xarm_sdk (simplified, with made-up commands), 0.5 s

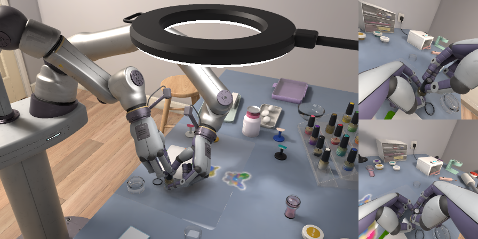R 563 190 72, 21 31 -93, 75 -66 -6, 10, tips 17 37 137, 24 64 138, 6 63 137, -11 29 82. L 567 198 22, -40 -68 -61, -91 39 16, 0, tips 17 -34 136, 24 -69 137, 5 -31 78, -11 -28 71. Camera 1043 -270 641, -59 61 -53, 72 69 0
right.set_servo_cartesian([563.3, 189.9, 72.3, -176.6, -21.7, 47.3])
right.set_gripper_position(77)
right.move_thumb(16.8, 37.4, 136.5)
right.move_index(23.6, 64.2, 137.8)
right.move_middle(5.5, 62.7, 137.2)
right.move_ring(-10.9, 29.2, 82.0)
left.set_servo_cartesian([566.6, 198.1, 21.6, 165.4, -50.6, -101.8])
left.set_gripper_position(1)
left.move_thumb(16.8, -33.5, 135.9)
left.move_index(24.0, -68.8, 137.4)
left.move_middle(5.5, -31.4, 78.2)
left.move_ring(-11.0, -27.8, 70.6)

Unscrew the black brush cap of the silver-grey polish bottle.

right.set_servo_cartesian([563.6, 189.0, 72.7, -176.8, -21.8, 93.4])
right.set_gripper_position(0)
right.move_thumb(19.8, 66.6, 124.5)
right.move_index(22.6, 48.2, 131.8)
right.move_middle(5.5, 49.6, 130.2)
right.move_ring(-10.9, 27.1, 72.1)
left.set_servo_cartesian([567.9, 196.4, 21.7, 165.2, -50.5, -118.9])
left.set_gripper_position(0)
left.move_thumb(21.8, -60.9, 125.1)
left.move_index(22.0, -41.5, 125.3)
left.move_middle(5.5, -31.4, 78.9)
left.move_ring(-10.9, -28.1, 70.8)
